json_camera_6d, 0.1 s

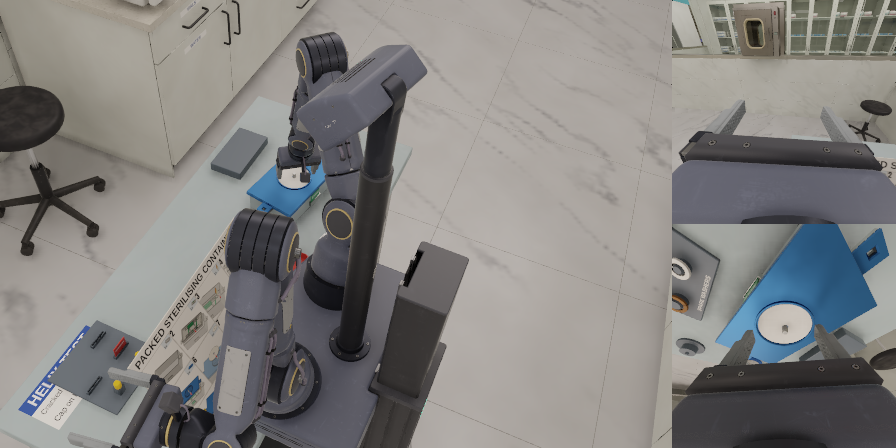R -110 -146 1838, -14 36 92, -97 15 -21, 87. L -377 287 1041, -97 -19 18, 26 -66 71, 110. Base. Camera 1421, 6 -64 -76
{"right": {"position": [-0.110, -0.146, 1.838], "rotation": [0.218, 0.919, -0.329, -0.966, 0.155, -0.208], "gripper": 0.087}, "left": {"position": [-0.377, 0.287, 1.041], "rotation": [0.021, -0.727, -0.687, 0.261, -0.659, 0.705], "gripper": 0.110}, "base": [0.000, 0.000, 0.000]}

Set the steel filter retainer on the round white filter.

{"right": {"position": [-0.096, -0.136, 1.815], "rotation": [0.331, 0.856, -0.397, -0.933, 0.235, -0.271], "gripper": 0.054}, "left": {"position": [-0.375, 0.286, 1.041], "rotation": [0.022, -0.726, -0.687, 0.260, -0.659, 0.705], "gripper": 0.110}, "base": [0.000, 0.000, 0.000]}
